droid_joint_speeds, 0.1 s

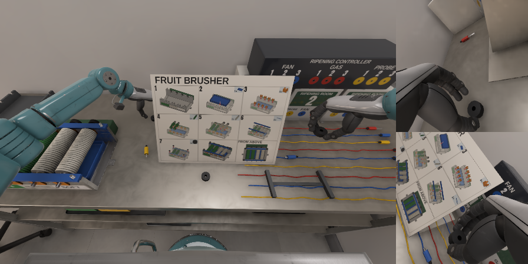R joints 69 93 -59 129 88 -55 9, 405 -339 1033, 0 0 -100, 88 48 0, 22, tips 15 27 124, 24 63 125, 6 64 125. L joints 71 35 -64 65 86 -58 -35, 616 199 894, 0 0 -100, -58 81 -1, 42, tips 15 -18 124, 24 -75 125, 6 -75 125. Torso joints 309. Base. Head 0 52. Camera 143 0 1358, 62 0 -78, 0 -100 0

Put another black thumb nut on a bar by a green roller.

[0.00, 0.00, 0.00, -0.01, 0.00, 0.00, -0.01, 0.93, 0.000, 0.000, 0.000, 0.000, 0.000, 0.000, 0.000, 0.000, 0.000, -0.10, -0.08, 0.01, -0.14, -0.01, 0.10, -0.12, 0.56, 0.000, 0.000, 0.000, 0.000, 0.000, 0.000, 0.000, 0.000, 0.000, 0.000, 0.000, 0.000, 0.00, 0.00, 0.00]
